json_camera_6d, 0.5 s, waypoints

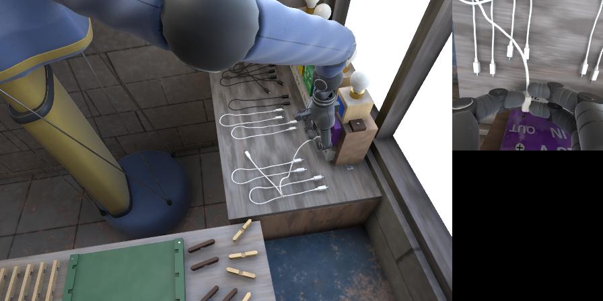R 296 -37 977, 14 58 81, -19 -78 59, 4, tips 0 -15 159, 15 9 159, -15 13 160. Camera 1683, -10 -58 -81
{"arm": {"position": [0.296, -0.037, 0.977], "rotation": [-0.973, 0.232, -0.001, -0.187, -0.783, 0.593], "gripper": 0.004, "thumb": [0.000, -0.015, 0.159], "index": [0.015, 0.009, 0.159], "middle": [-0.015, 0.013, 0.160]}}

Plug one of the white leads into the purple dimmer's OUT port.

{"arm": {"position": [0.305, -0.039, 0.977], "rotation": [-0.973, 0.229, -0.002, -0.186, -0.783, 0.594], "gripper": 0.000, "thumb": [0.000, 0.002, 0.147], "index": [0.015, -0.005, 0.151], "middle": [-0.015, -0.002, 0.151]}}
